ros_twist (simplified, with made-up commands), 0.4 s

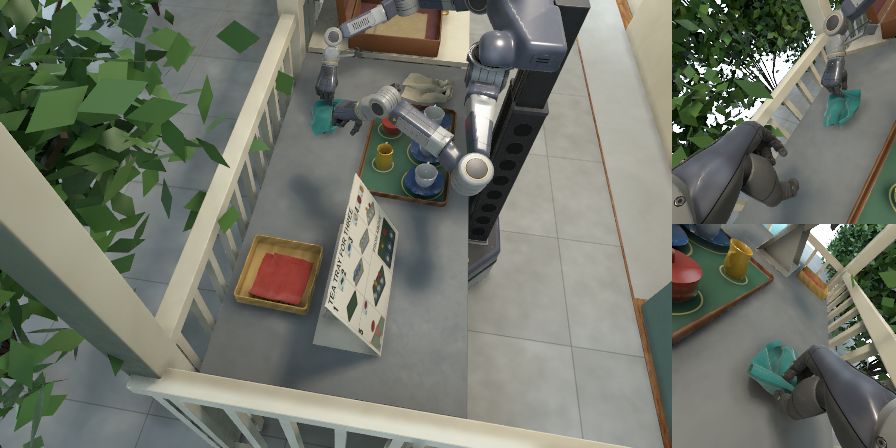R 570 -72 52, 0 0 -100, 4 100 0, 0, tips 16 39 123, 17 54 124, 7 45 63, -10 43 56, -22 42 51. L 463 254 242, 12 -8 -99, -85 50 -14, 22, tips 15 -21 124, 15 -72 126, 6 -44 74, -10 -40 66, -21 -39 59. Base. Camera 318 1334 1270, 9 -56 -82, -99 -16 0

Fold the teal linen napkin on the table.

right_twist: {linear: {x: -0.001, y: -0.056, z: -0.036}, angular: {x: 0.00, y: 0.00, z: 0.00}}
right_gripper: {position: 0.000}
right_thumb: {thumb_x: 0.000, thumb_y: 0.000, thumb_z: 0.000}
right_index: {index_x: 0.000, index_y: 0.000, index_z: 0.000}
right_middle: {middle_x: 0.000, middle_y: 0.000, middle_z: 0.000}
right_ring: {ring_x: 0.000, ring_y: 0.000, ring_z: 0.000}
right_little: {little_x: 0.000, little_y: 0.000, little_z: 0.000}
left_twist: {linear: {x: 0.000, y: 0.000, z: 0.000}, angular: {x: 0.00, y: 0.00, z: 0.00}}
left_gripper: {position: 0.022}
left_thumb: {thumb_x: 0.000, thumb_y: 0.000, thumb_z: 0.000}
left_index: {index_x: 0.000, index_y: 0.000, index_z: 0.000}
left_middle: {middle_x: 0.000, middle_y: 0.000, middle_z: 0.000}
left_ring: {ring_x: 0.000, ring_y: 0.000, ring_z: 0.000}
left_little: {little_x: 0.000, little_y: 0.000, little_z: 0.000}
cmd_vel: {linear: {x: 0.000, y: 0.000}, angular: {z: 0.000}}
